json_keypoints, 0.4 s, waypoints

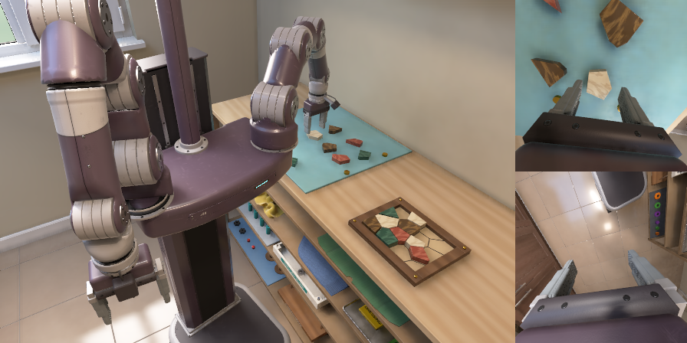R 246 -301 1068, 0 0 -100, 26 96 0, 94. L -166 600 915, 0 0 -100, -12 -99 0, 66. Base. Camera 680 -346 1645, -63 48 -60, 62 78 -2
{"right": {"points": [246.0, -301.2, 1187.6, 231.2, -355.7, 1067.4, 261.2, -245.7, 1067.9]}, "left": {"points": [-165.8, 600.1, 1035.4, -171.5, 557.2, 915.4, -161.0, 643.0, 915.4]}, "base": [0.0, 0.0, 0.000]}

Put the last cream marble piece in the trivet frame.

{"right": {"points": [246.1, -301.1, 1187.6, 231.2, -355.6, 1067.4, 261.3, -245.7, 1067.9]}, "left": {"points": [-163.2, 600.6, 1016.4, -168.1, 557.5, 896.5, -158.9, 643.5, 896.4]}, "base": [0.1, 0.0, 0.000]}
